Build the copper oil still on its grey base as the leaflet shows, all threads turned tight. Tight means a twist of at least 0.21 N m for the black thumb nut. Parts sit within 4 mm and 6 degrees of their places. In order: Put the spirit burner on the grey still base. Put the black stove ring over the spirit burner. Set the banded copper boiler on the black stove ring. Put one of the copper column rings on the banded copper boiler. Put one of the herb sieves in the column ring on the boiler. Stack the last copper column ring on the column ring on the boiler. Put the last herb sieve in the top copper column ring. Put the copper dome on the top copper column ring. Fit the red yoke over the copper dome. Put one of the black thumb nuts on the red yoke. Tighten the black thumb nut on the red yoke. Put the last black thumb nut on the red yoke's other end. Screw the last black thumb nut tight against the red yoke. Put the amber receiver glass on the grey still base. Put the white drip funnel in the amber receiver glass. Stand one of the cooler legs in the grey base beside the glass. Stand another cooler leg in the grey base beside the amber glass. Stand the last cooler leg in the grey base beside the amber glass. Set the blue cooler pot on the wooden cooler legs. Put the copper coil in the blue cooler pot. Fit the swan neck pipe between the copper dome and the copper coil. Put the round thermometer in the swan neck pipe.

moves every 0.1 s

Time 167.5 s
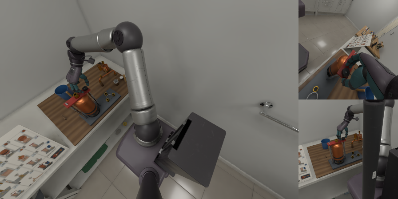C559 R398630347498600500466500406042t515519624i524575626m507575626r490540566l479539560e482551337

R502502501500420499500
R502502500500437498500
R501501500501460498500
hold
hold
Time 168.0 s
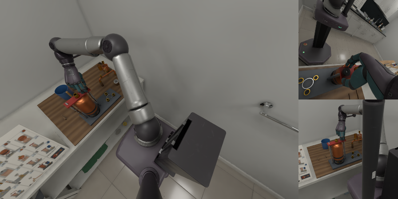C559 R399631347499600500531500405042t515519624i524575626m507575626r490540566l479539560e468562342

hold
hold
R501500499500501500500t500502500i500497500m500497500
R501500499500503500500t500512500i500487500m500487500
R501500499500505500500i500487500
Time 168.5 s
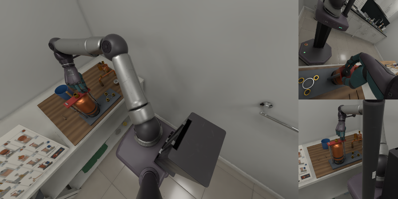C559 R398631347500600500531500405027t515525624i524567626m507567626r490540566l479539560e467562342

R501499500500509500500t500511500i500493499m500494499
R501499500500526500500t500503499i499496498m500497498
R501500500500545500500t501514495i499492497m499492496r500501498l500501498
R502499500500562500500t503523491i498486495m499486494r500500497l501500497
R502499500500570500500t503526490i498485495m499486494r500500497l501501497
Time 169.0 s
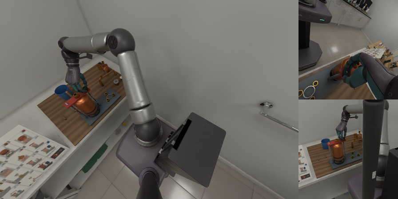C559 R399631347500600500484500401022t515528624i524565625m506566625r490540563l479539557e475557341

R501498500500573501500i497485496m499485495r500500497l501501497
R501498500500574501500m499485494r500500497
R501498500500574501500r500500497l500500498
R501499500500574501500t504526491m500487494r500500497l500500498
R501499501500574501500
